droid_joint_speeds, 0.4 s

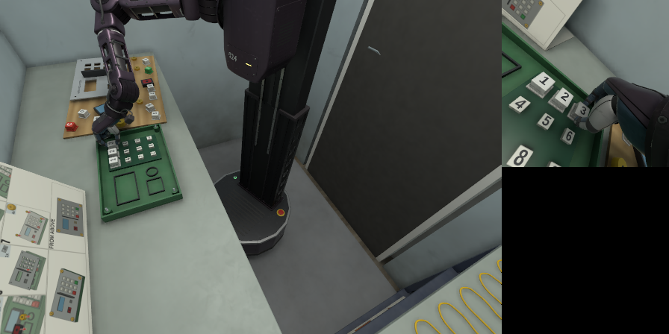R joints 83 55 -124 111 26 -62 112, 473 -257 892, 1 0 -100, 90 -43 1, 11, tips 12 23 104, 13 55 105, 6 37 53, -9 35 47, -18 35 43. Torso joints 755. Base. Camera 627 451 1501, -52 -38 -77, -66 75 7

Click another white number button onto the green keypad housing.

[0.08, 0.05, 0.02, 0.10, 0.06, -0.06, -0.06, 0.79, -0.003, -0.039, 0.007, -0.004, 0.034, 0.008, 0.000, 0.000, 0.000, 0.000, 0.000, 0.000, 0.000, 0.000, 0.000, 0.000, 0.000, 0.000, 0.000]
